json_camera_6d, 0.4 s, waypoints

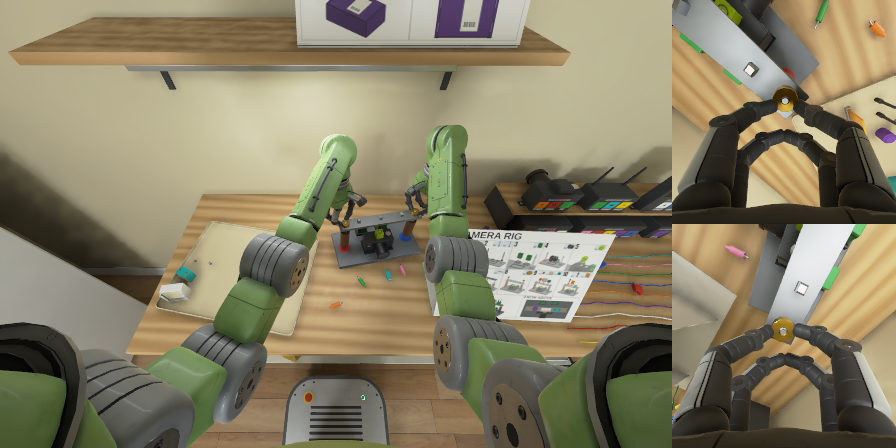R 280 -54 794, 1 60 80, -59 -64 49, 19, tips 18 -18 146, 18 17 146, -18 6 142, -18 -4 142. L 10 -19 768, 2 62 79, -60 64 -48, 15, tips 19 17 145, 18 -15 146, -18 -4 141, -18 5 141. Base. Head 0 52. Camera 1612, 0 -61 -79
{"right": {"position": [0.280, -0.054, 0.794], "rotation": [-0.807, 0.478, -0.348, -0.591, -0.643, 0.488], "gripper": 0.019, "thumb": [0.018, -0.018, 0.146], "index": [0.018, 0.017, 0.146], "middle": [-0.018, 0.006, 0.142], "ring": [-0.018, -0.004, 0.142]}, "left": {"position": [0.010, -0.019, 0.768], "rotation": [0.797, 0.464, -0.387, -0.603, 0.636, -0.481], "gripper": 0.015, "thumb": [0.019, 0.017, 0.145], "index": [0.018, -0.015, 0.146], "middle": [-0.018, -0.004, 0.141], "ring": [-0.018, 0.005, 0.141]}, "base": [0.000, 0.000, 0.000], "head": [0.001, 0.909]}

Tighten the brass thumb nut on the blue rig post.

{"right": {"position": [0.281, -0.043, 0.784], "rotation": [-0.969, -0.188, 0.161, 0.248, -0.769, 0.589], "gripper": 0.004, "thumb": [0.019, 0.012, 0.131], "index": [0.017, -0.021, 0.124], "middle": [-0.018, -0.020, 0.126], "ring": [-0.018, 0.022, 0.125]}, "left": {"position": [0.015, -0.020, 0.767], "rotation": [0.713, 0.543, -0.445, -0.701, 0.573, -0.425], "gripper": 0.000, "thumb": [0.018, -0.013, 0.129], "index": [0.018, 0.028, 0.117], "middle": [-0.018, 0.025, 0.121], "ring": [-0.018, -0.024, 0.122]}, "base": [0.000, 0.000, 0.000], "head": [0.001, 0.909]}
